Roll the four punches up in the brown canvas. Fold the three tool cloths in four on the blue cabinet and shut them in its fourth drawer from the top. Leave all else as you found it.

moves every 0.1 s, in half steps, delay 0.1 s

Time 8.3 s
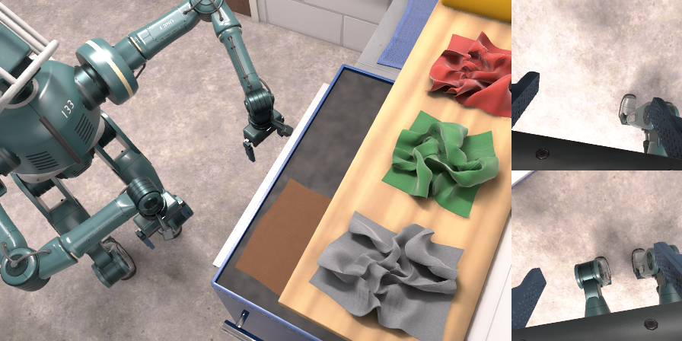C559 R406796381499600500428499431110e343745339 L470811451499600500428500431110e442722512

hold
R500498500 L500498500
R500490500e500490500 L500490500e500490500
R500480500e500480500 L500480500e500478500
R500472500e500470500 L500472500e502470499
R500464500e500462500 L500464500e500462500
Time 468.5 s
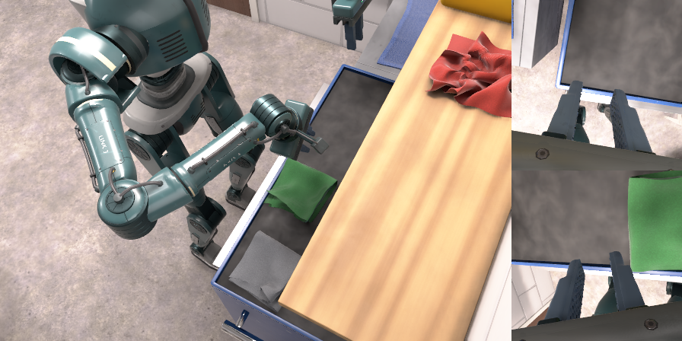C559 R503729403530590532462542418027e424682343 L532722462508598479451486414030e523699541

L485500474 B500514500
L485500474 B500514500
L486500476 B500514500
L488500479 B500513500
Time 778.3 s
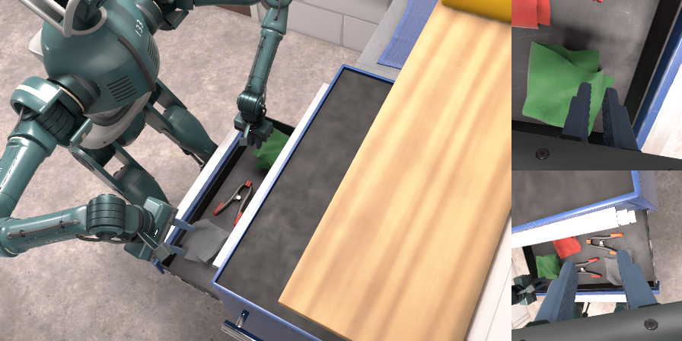C559 R436731347540590516455535418040e341702341 L459827464494600500414495550014e487729521

hold
R493506504496496500500
R482514508490490503500
R472524512484484505500
R467532515481480507500
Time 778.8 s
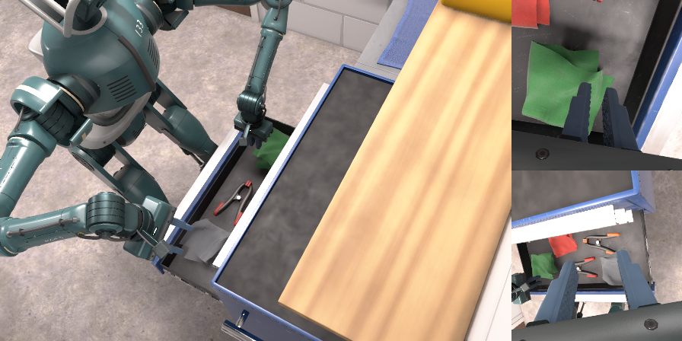C559 R434734349538591513459530414040e339703341 L459827464494600500414495550014e487729521

R465534516479480508500
R467536515476478507500
R470538515476478507500
R470540513479480508500
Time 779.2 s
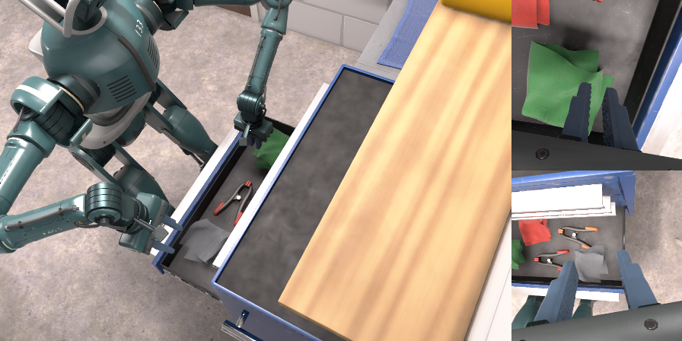C559 R426742352533595502473512405040e334706342 L459827464494600500414495550014e487729521

R472540512479478508500
R474542511478478506500
R476544510478478506500
R480544509479478508500
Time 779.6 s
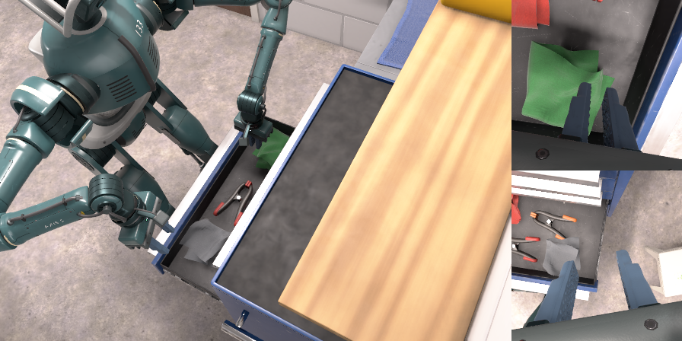C559 R420751354529595491489494401040e331708342 L459827464494600500414495550014e487729521

R483546510483476507500
R484548512485474506500
R486552515488474507500
R489556518491472508500
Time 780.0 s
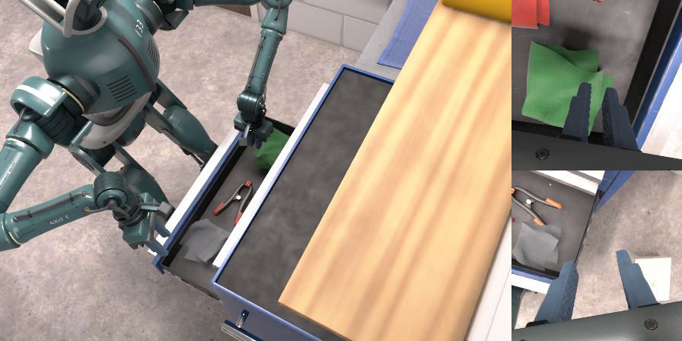C559 R416762357526595484508481402040e330710343 L459827464494600500414495550014e487729521

R493558520490470506500
R493558520488472507500
R495560524489472509500
R499560522491470508500e525502492 Le500500500
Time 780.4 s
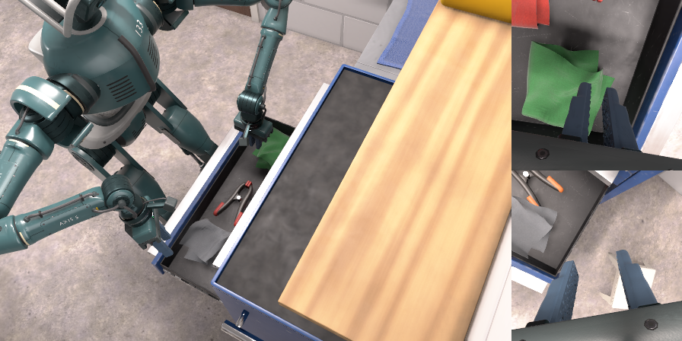C559 R414775361525595481530474408040e333713342 L459827464494600500414495550014e487729521

R500560521490470506500
R501558518490472506500
R503558517487474505500
R505554513483474503500
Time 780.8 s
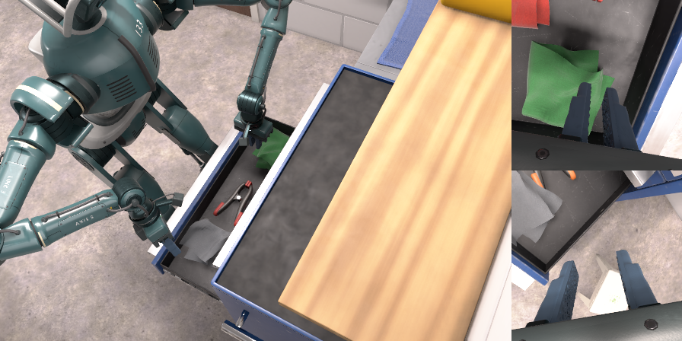C559 R414788366524595478551469420040e340715340 L459827464494600500414495550014e487729521

R507554512483474503500
R507554512483474503500
R507554512482476501500
R506550510482476501500e549522501
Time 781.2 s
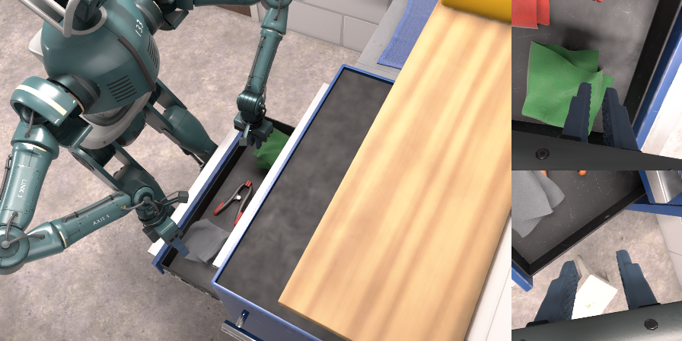C559 R416801368527592471567460437040e350720339 L459827464494600500414495550014e487729521

R507540508487480501500e536520502
R506528506490486499500e521522504
R502514503e508514502
R501504502498498501500e503506501
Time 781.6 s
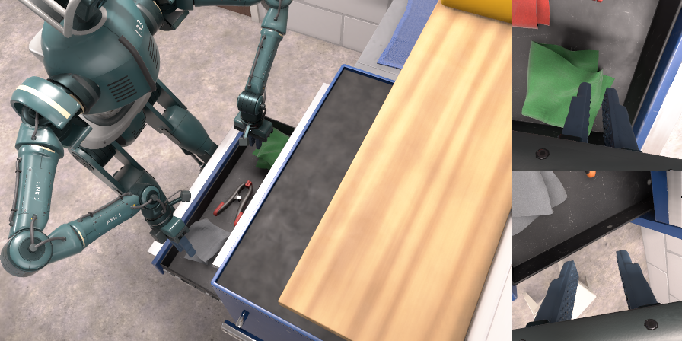C559 R417809370532589466574455450040e356724340 L459827464494600500414495550014e487729521

hold
hold
L500514496
L501530490503500498495
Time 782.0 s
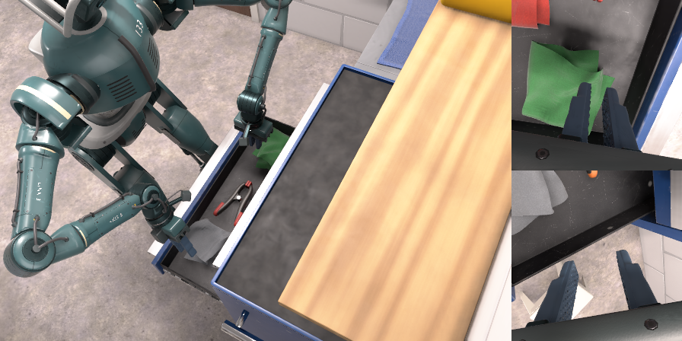C559 R417809370531589466575455451040e356724340 L460827464494600500414495550014e487730520

L501544486504502495500
L501552486506502494493
L501552490506500494500
L502548492506500494500e489530465
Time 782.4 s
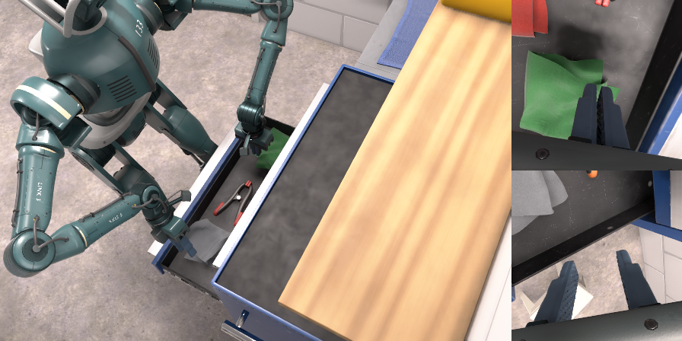C559 R417809370531589466574455451040e356724340 L460837461497600504414496551003e485737512

L502544496e490524471
L502540499502500499495
L501536502
L500532500
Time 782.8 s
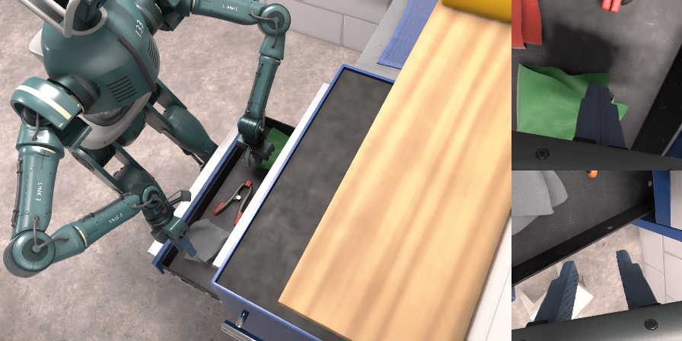C559 R417809370531589466574455451040e356724340 L460847460499600507414496550000e483742508

L502524499
L503516501
hold
L500502500
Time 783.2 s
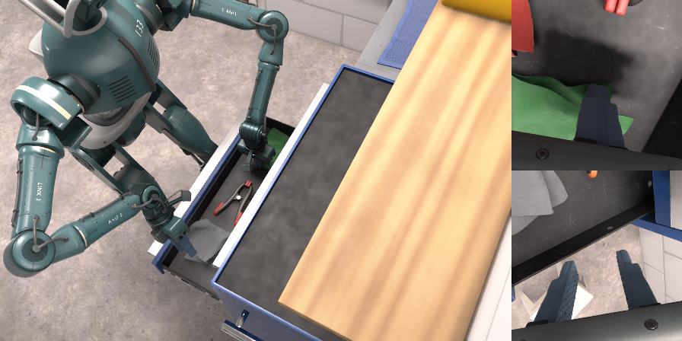C559 R417809370531589466574455451040e356724340 L460852460499600506414496550000e481745507

hold
L500500500
hold
L501504502496500500500
L502506503491500501500e499508526
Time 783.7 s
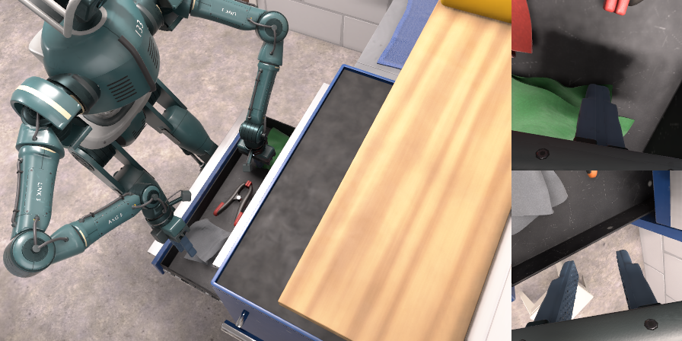C559 R417809370531589466574455451040e356724340 L460852460499600505414497551000e481745508

L501506506490500503500
L503506505492500502500e497512530
L502504503496500500500
hold
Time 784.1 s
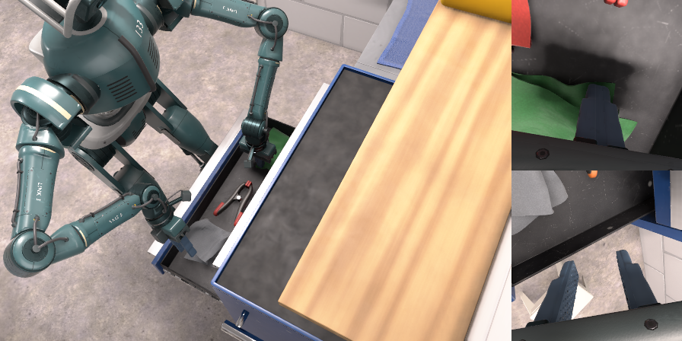C559 R417809370531589466574455451040e356724340 L461853461498600499414499550000e481747514

hold
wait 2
L500502500500498500500
hold
L500502500
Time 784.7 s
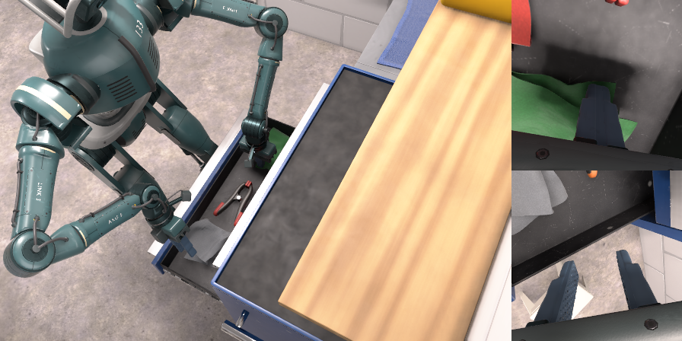C559 R417809370531589466574455451040e356724340 L461853461498600499413499550000e481747514

L500502500
L498502501
L498502504
L495502507
L493502508
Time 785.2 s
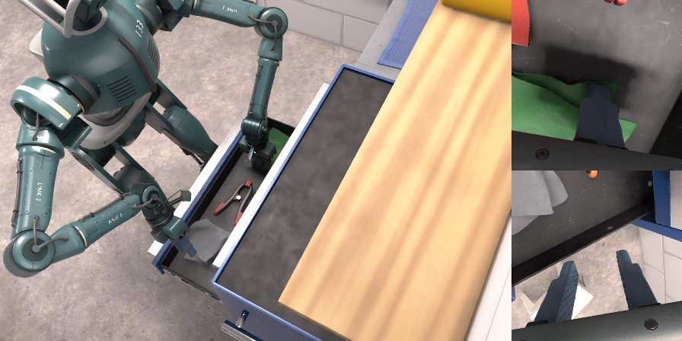C559 R417809370531589466574455451040e356724340 L460854462498600499413499550000e481747514

L493502508
L496502509
L496502509
L494502510
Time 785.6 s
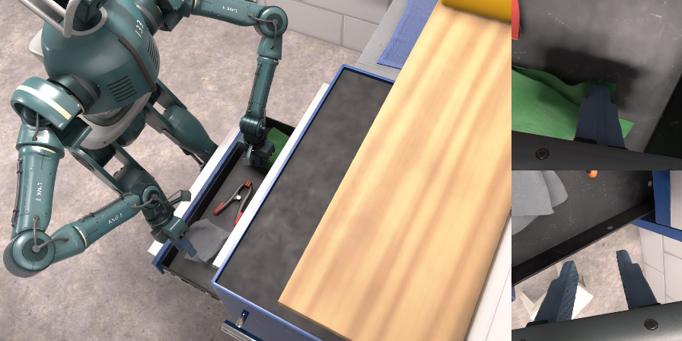C559 R417809370531589466574455451040e356724340 L459854463498600499413499550000e481748516

L494502510
L496502509
L495502507
L493502508
